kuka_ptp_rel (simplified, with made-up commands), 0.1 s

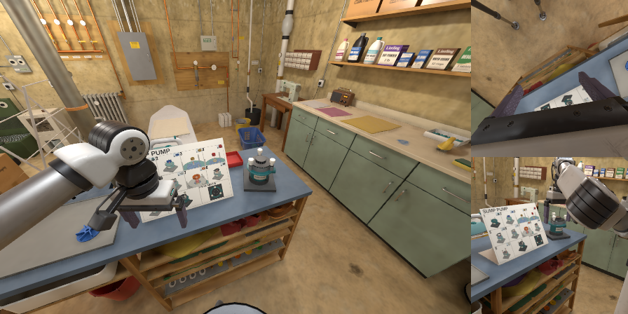R joints -107 105 60 131 59 102 149, 483 186 275, 0 0 -100, 0 100 0, 110. Torso joints 669. Base. Camera 258 0 628, 82 -1 -57, -1 -100 0

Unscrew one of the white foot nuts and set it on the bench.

PTP_REL {A1 -0.03, A2 0.02, A3 -0.07, A4 0.05, A5 -0.05, A6 0.00, A7 -0.05}
SET_base({forward 2.0, left -7.6, turn_left 0.39})
